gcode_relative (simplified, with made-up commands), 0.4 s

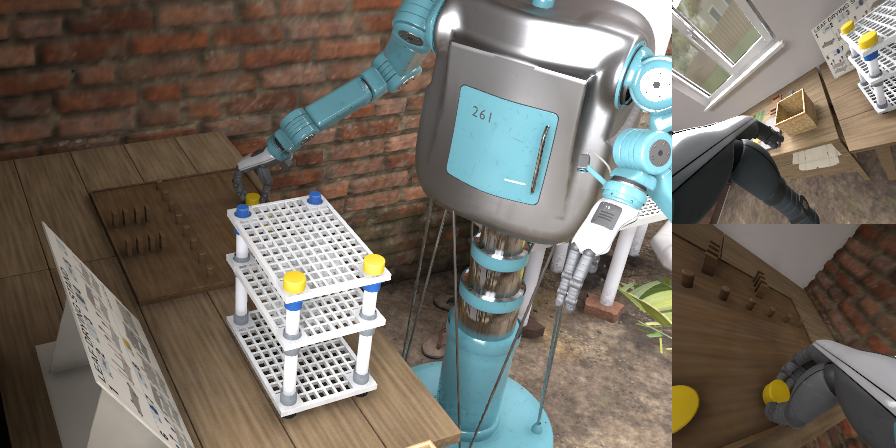R 163 -572 33, 0 1 -100, 32 -95 -1, 29, tips 15 23 124, 21 68 125, 4 67 125. L 387 272 310, 0 0 -100, -100 0 0, 96, tips 15 12 123, 21 -106 124, 4 -106 125. Base. Camera 1481 524 1037, -71 -46 -53, -58 81 7

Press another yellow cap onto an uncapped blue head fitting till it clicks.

T1 G91 G1 X34.6 Y25.7 Z64.9 A0.5 B2.4 C6.6 S13.9
T1 M100 (index) -0.7 -1.5 0.0
